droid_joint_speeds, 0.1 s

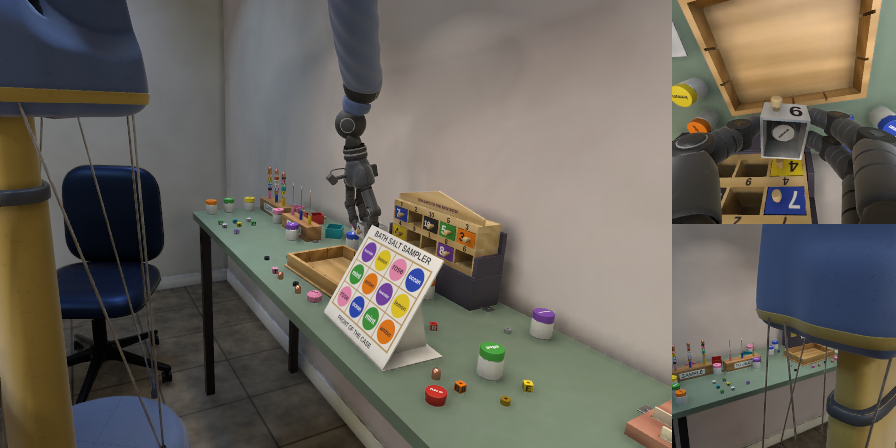R joints 83 80 -116 117 -56 -27 57, 539 -577 133, 17 -13 -98, 43 90 -4, 48, tips 0 -35 176, 15 35 178, -15 35 178. Torso joints 922. Base. Camera -339 -1343 442, 68 68 -26, 72 -70 4

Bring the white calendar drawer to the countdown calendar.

[-0.06, 0.21, 0.06, -0.27, 0.29, 0.35, -1.00, 0.78, 0.000, 0.000, 0.000, 0.000, 0.000, 0.000, 0.000, 0.000, 0.000, 0.000, 0.000, 0.000, 0.00]
